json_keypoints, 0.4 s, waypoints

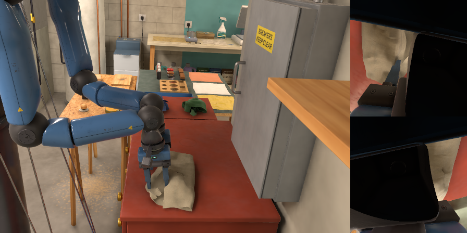R 440 -151 938, 14 0 -99, 99 0 14, 44. L 445 -41 937, 15 0 -99, -99 0 -15, 43. Base. Camera 417 -979 1530, 7 91 -40, 100 -5 6
{"right": {"points": [423.3, -150.9, 1056.6, 408.5, -150.6, 933.4, 471.5, -150.7, 942.2]}, "left": {"points": [427.6, -40.9, 1055.2, 414.2, -40.8, 931.9, 476.3, -40.9, 941.2]}, "base": [0.0, 0.0, 0.000]}

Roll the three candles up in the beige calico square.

{"right": {"points": [415.8, -152.0, 1054.6, 394.9, -151.6, 930.6, 468.8, -151.7, 940.6]}, "left": {"points": [419.3, -40.6, 1052.5, 398.6, -40.3, 928.4, 473.2, -40.5, 938.8]}, "base": [0.2, 0.1, 0.000]}
